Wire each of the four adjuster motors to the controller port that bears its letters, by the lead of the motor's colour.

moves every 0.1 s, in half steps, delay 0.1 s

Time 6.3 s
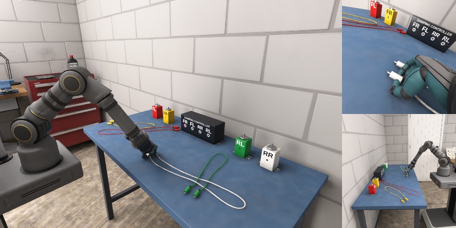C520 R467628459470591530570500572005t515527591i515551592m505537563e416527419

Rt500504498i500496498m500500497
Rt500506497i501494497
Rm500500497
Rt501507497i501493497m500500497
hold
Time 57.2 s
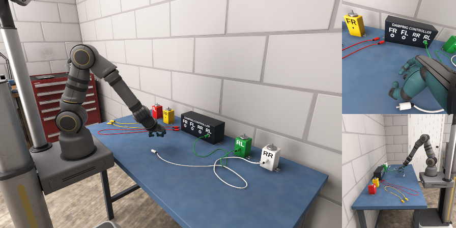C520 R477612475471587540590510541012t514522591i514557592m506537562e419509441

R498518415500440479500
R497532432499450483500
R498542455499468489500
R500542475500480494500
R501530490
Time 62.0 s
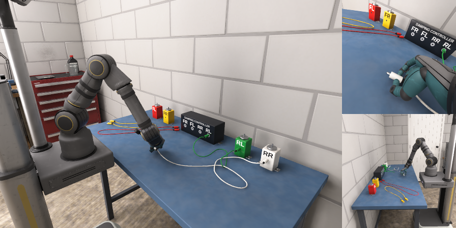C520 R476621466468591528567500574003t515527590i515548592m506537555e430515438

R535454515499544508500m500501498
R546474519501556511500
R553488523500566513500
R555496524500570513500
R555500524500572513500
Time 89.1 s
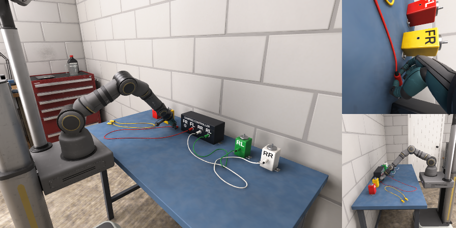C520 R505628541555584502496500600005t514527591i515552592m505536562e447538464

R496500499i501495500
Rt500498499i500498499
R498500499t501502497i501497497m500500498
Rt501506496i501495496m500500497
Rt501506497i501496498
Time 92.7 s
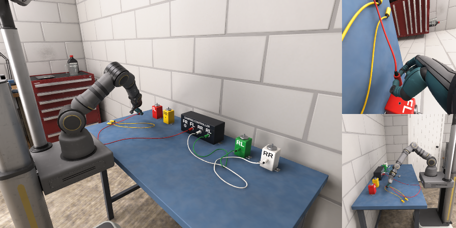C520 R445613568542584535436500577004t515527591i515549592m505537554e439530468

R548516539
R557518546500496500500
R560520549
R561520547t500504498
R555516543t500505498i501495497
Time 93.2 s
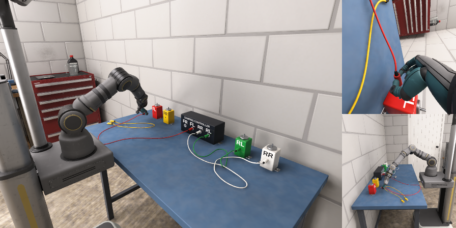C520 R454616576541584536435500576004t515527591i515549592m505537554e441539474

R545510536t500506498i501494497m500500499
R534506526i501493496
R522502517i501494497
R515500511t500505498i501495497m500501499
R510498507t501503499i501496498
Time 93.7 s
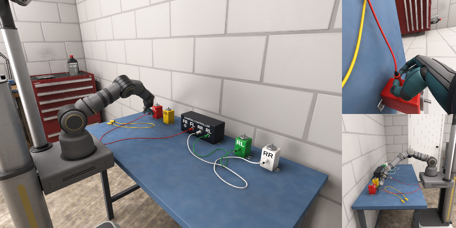C520 R462618582541584536434500576004t515527590i515549592m505537553e442546478

R507498504m500500501
R507498504
Rt500503499
Rt499504499
Rt499505498i501495497
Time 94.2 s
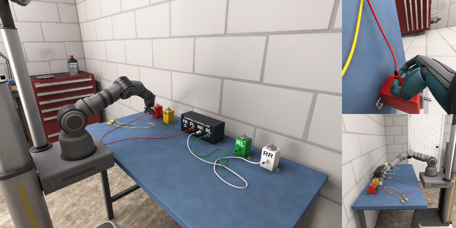C520 R463618583541584536434500575004t516527591i516549592m505537554e442547479

Rt499506498i501494497m500500499
Rt500507497
Ri501493496
Rt500508497
R504500499500498500500t500510496i501490495
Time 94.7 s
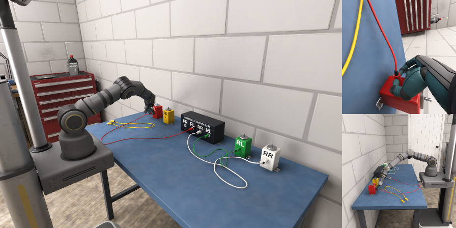C520 R463618583541584536434500575004t515527590i516548591m505537553e442547479

R508500502500496500500t501517491i503484489m500500501
R511500504500492500500t502523486i505479484
R515500507500490500500i505479483m500501500
R517500507502490501500t502524485i505479483m500500499
R518498508503490499500
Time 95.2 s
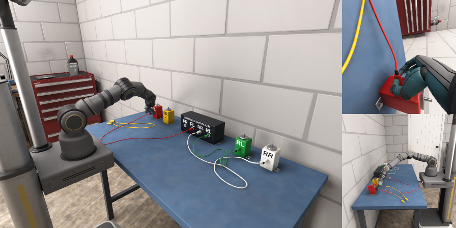C520 R463619584539584537431500573003t516528590i516548591m505538554e443550480

R518496508503488499500
R520498509500488500500
R520498509500488500500
hold
hold
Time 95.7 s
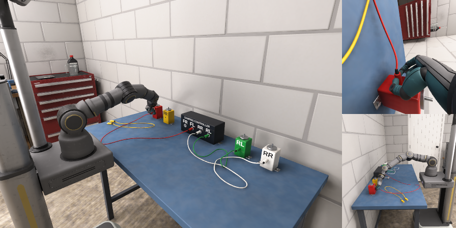C520 R464619585536584540426500567002t518529590i516548591m505538553e444554481

hold
hold
hold
R511498506501508498500t499519488i504481487
R506498502501516498500t499517490i503483489
R501498498501522498500t499516491i503484490
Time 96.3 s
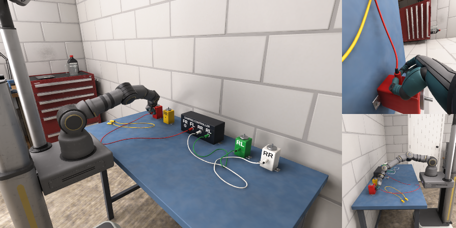C520 R465619585536584540425500567002t518529590i516548591m505538553e443553480

R497500495502524501500t499515492i503485491
R497500495t498514493i502486492
R497500495499512502500t499513493
Rt500511494i503488493
Rt500507497i501492496
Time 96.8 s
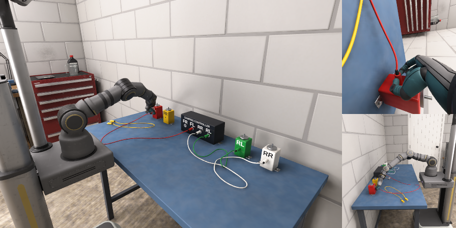C520 R464619584541584536434500575002t516528590i516549592m505538553e442549480

Rt500505498i501493497
Ri501494497
Rt501506498
hold
hold
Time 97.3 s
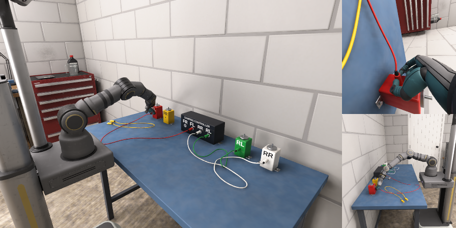C520 R464619584541584536434500575003t515527591i515549592m505538553e442549480

R501500496
hold
hold
Rt502508496i502493496
Rt502509496i502491496
Rt502510495i502490495
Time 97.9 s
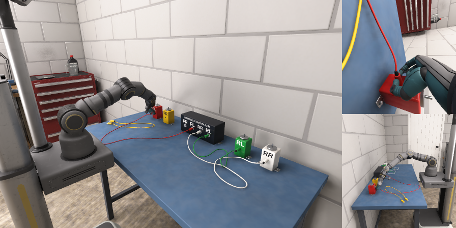C520 R464619584541584536434500575003t515528590i516549592m505538553e442548480

Rt502511495i501489494
Rt501506497i500494497
R501498498t500499500i501500500
Ri500501500
R503496499t500498500i500502500
R501494498t500498500i500502500
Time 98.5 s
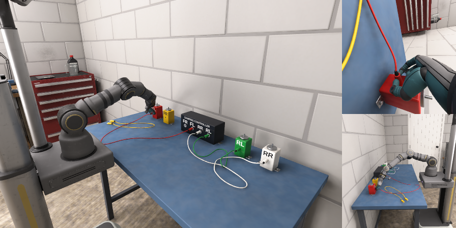C520 R464619584541584536434500575006t515526591i515551592m505538553e442548480

R497486495t500497500i500502500
R487478487t500495500i500506499m500499504
R474466477t499497500i499505499m500499506
R455462464499502504500m500499507
R433462453499508510500i499501500m500500505
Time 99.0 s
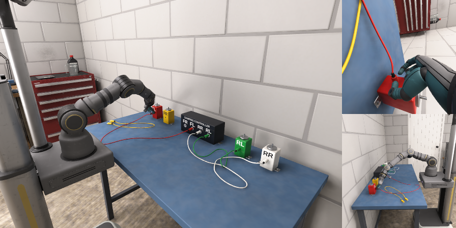C520 R461614581541584536435500576012t514522590i515557592m505536558e442543477

R417472450493516521500m500500504
R404482452490526532500
R400490457487534542500
R397496461486538550500
R396498464485542554500
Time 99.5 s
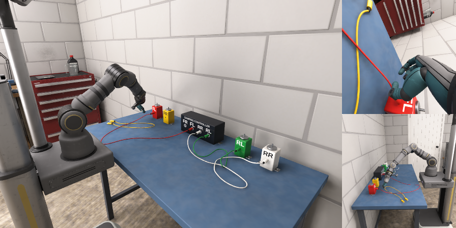C520 R443611572528593525449492585012t514522591i514557592m505536562e435530472

R395500466484542556500
R395502466482544557500
R397502467482542557500
R398502465484544556500
R398502465484544556500
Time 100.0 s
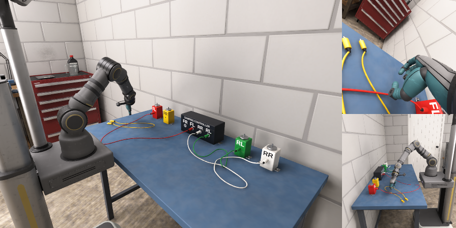C520 R422612566497599511479489597012t514522591i514557592m505536562e428523471

R398504465484542556500
R400508466484542556500
R409516469484538550500
R424530474487532542500
R445538480490522530500
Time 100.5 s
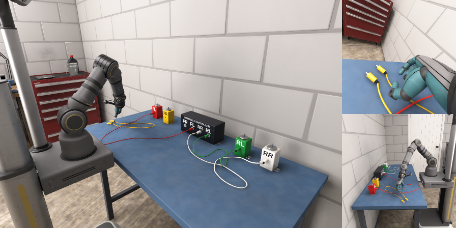C520 R402614559466594506508496600012t514522591i514557592m505536562e427522470

R466542487
R485534493
R495522496
R499510497499502502500
hold
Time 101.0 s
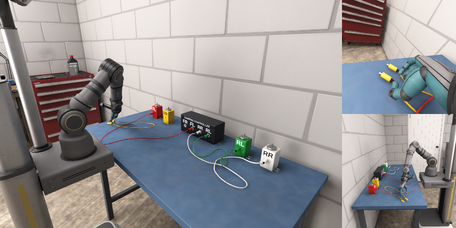C520 R398620558459591506514500599012t514522591i514557592m505536562e431526472

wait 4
R502500501
R504500501
hold
hold
hold
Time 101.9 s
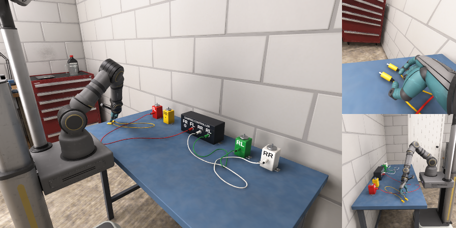C520 R398620558458591506515500599012t514522591i514557592m505536562e431526472

R492504504
R482510511500502500500
R472522516500504500500
R469532519
R474536515
R484534510
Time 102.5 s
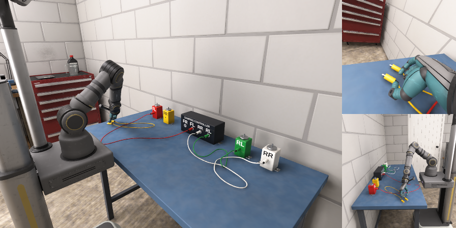C520 R394623561458591507516500599012t514522591i514557592m505536562e431530477

R492528504
R496520501
hold
R500504500
hold
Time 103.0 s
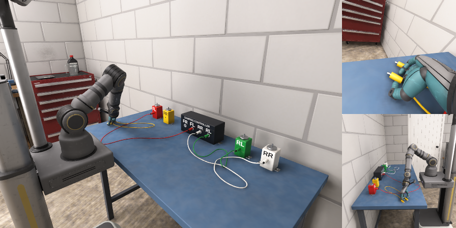C520 R392628561458591507516500599012t514522591i514557592m505536562e432533479

hold
Rt501505500i501495500
R503500499
R504500499t500504500i500495500
Rt500502500i500495500
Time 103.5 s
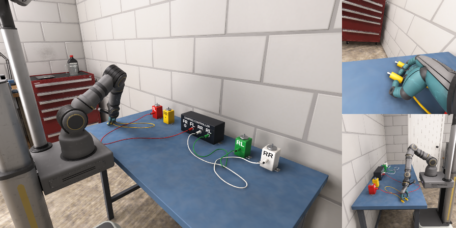C520 R392628562458591507516500599006t515526591i515552592m505536562e433533479

R504498499i501495500
R505498497t500499500i500499500
Rt500500498i500498498
Rt500504497i500496497m500500498
Rt500507496i501494496m500500497
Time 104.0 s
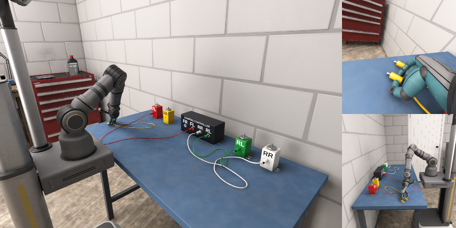C520 R393628561458591507516500599004t515526590i515549591m505536562e433533479

hold
Rt501507498i501493498m500500497
Rm500500497
R502496501
R502488501i501493497m500500497
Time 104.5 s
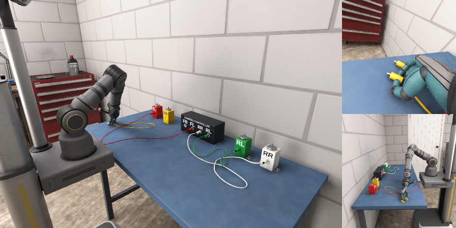C520 R393628561458591507516500599003t515527590i515548592m505536557e433533479

R503474499500502500500
R503450497500504500500
R508430496500508500500m500501498
R521426492501520503500
R540436488500534506500
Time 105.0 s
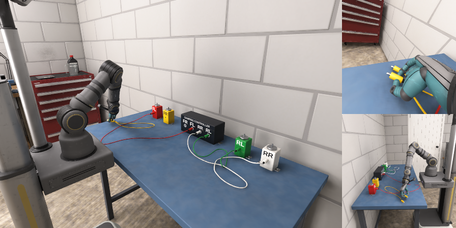C520 R394619561459591509520500598003t515527590i515548592m505537554e428526475

R559458481499550508500
R572478477497562510500e496472461
R579490475496570511500e500480466
R584498473496574511500e498484472
R584500473496576511500e492484479
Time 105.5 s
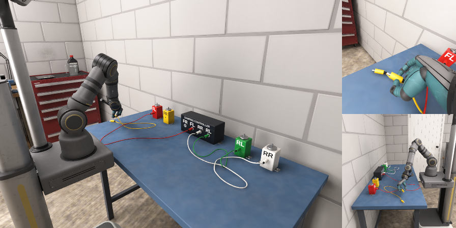C520 R407614558459588524556504583003t515527590i515548592m505537553e426520468

R584500473496576511500
R584500473496576511500
R586500473496576511500
R584500473496576511500
R584500474496576511500
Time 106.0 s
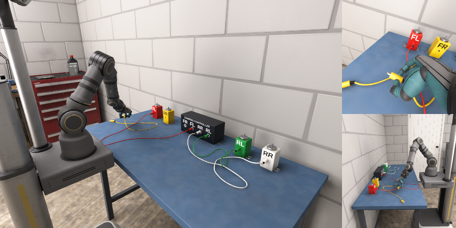C520 R423614554468586540588511546003t515527590i515548592m505537553e424517465

R584500474497576510500
R581500476497576510500e507506504
R581500476496576511500
R581500476496576511500
R581500476496576511500
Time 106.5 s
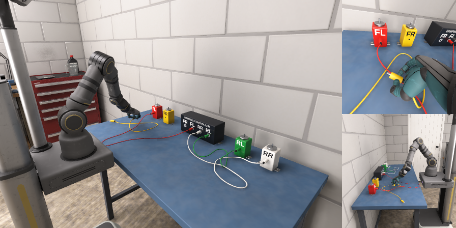C520 R439614549485585551598519497003t515527590i515548592m505537553e424518466

R581500476496576511500
R581500476496576511500
R583500476496576511500
R583500478496576511500
R583500485497572510500
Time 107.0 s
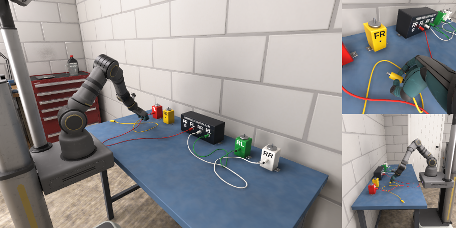C520 R456614545505586551583525450003t515527590i515548592m505537553e428522469

R583506497497562510500
R584510512498548508500
R583518531499532504500
R580522545
R567520547
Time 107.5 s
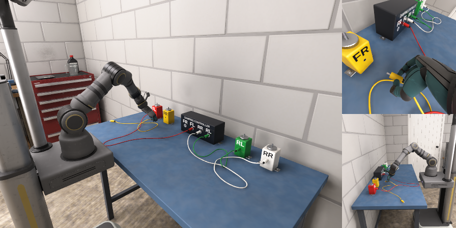C520 R472617548516587546562528427003t515527590i515548592m505537553e434532476

R551516537
R533510523
hold
hold
hold
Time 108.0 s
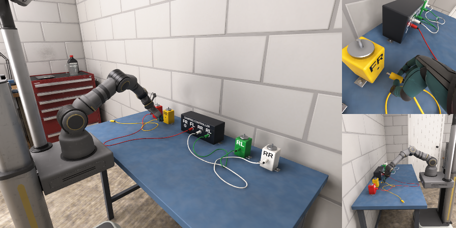C520 R478619553517587546561527426003t515527590i515548592m505537553e436539480

Rt502507498i502493496m500501499
hold
R502498501
R506498506499504502500
R513500513497510503500
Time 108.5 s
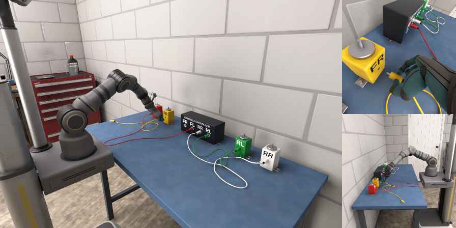C520 R479619553517587546561527426004t515527590i517548592m505538553e436539480

R519502519496512505500
R523504520
R522502516
R517500512
R512498508
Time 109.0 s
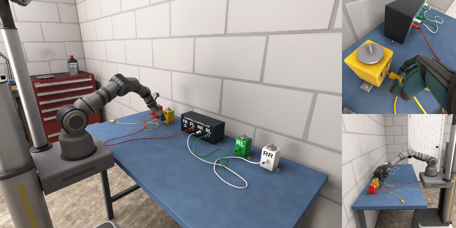C520 R482619556517588544557527422004t515527590i517548592m505538553e436545484

R509498505
hold
hold
hold
hold
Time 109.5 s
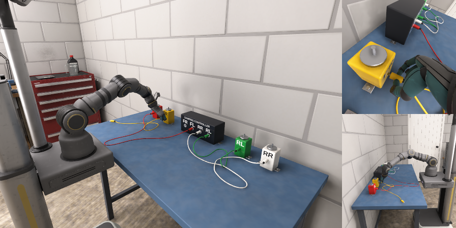C520 R483619557518588544557527422004t515527590i517548591m505538553e436546485

R507500504500502500500t503513494i501487492m500499501
R510502507499504502500t504520488i503481485
R511502510499506502500t505523486i504480483
R511502510499508502500i504479484
R513500511499510502500m500500499
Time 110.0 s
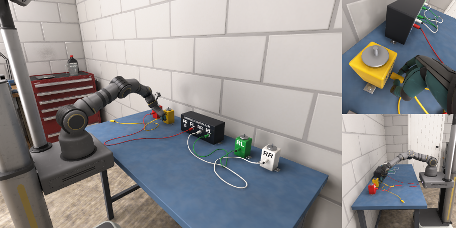C520 R483620558518588543554528421002t514528590i516548591m505537553e436548486

R517498512499510502500
R519498512499510502500t506523486
R519500512497510501500
hold
Rt505522486
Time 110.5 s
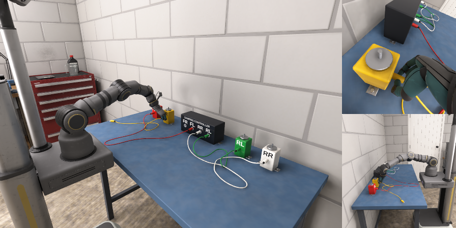C520 R484619559520589541549527417002t512529589i515548591m505537552e435553489

hold
hold
R510502507
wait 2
R507502504503494499500t507520488i505480486
R503502499503488499500t506517490i504482488
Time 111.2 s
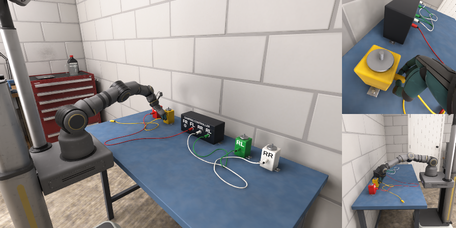C520 R485619559520589540548527416001t510529589i515548591m505537552e434554490

R499502496503482497500t506515492i504483490
R498502493503480497500t505514493i503485491
R498502493503484497500t505514494i503486492
Rt504513494
Ri502487493
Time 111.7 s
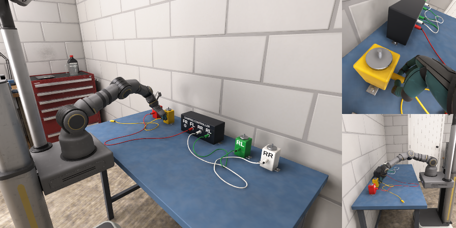C520 R484619558518588544556528422002t513528590i516548591m505537552e436548486

Rt502513494
Ri502488493
Ri501488493
Rt501510496i500491495
Rt500503499i500497499
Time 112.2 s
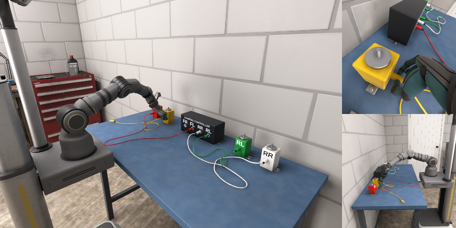C520 R484619558518588545557528423003t513527590i516548591m505537552e436547485

R502502501t500499500i501500500
R502500501t500499500i501501500
R500498500t500498500i501502500
R499492496t500498500i500502500
R495484490t500494500i500507500m500500502
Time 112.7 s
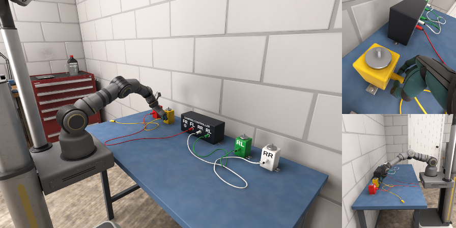C520 R484619558517588545558528423006t513525590i517550592m505537552e436547485

R484472478i499507500m500500505
R471462466500498500500t501498500i498505500
R450462459500490500500t501501501m500500505
R433466460501480498500m500500505
R423478473501464496500
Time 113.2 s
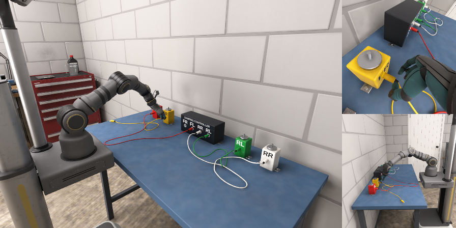C520 R479614554516588545559528425013t514521591i515556592m505537558e436537479

R418486486502450494500m500499503
R416494500502438492500
R417498509503432490500m500500501
R417500515503428490500
R419500516503426490500
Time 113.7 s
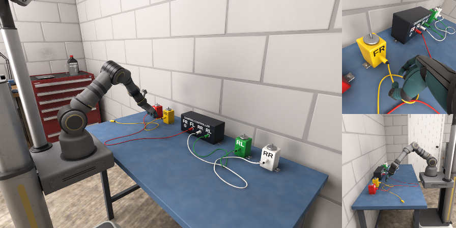C520 R463612552504586550583525450012t514522591i515556592m505536562e431526472

R419500518503426490500
R419500518503426490500
R418500520503426490500
R419500518503426490500
R419500518504426489500
